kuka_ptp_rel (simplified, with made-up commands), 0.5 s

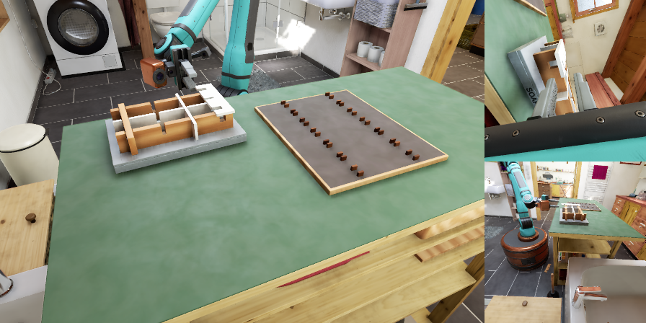R joints 30 -21 146 109 63 -39, 524 -54 935, 89 45 -2, 2 0 100, 27. Base. Camera 1261 112 1253, -79 -4 -62, -5 100 0

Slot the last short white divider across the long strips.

PTP_REL {A1 -2.78, A2 -2.81, A3 -7.61, A4 -14.89, A5 -6.78, A6 8.04}
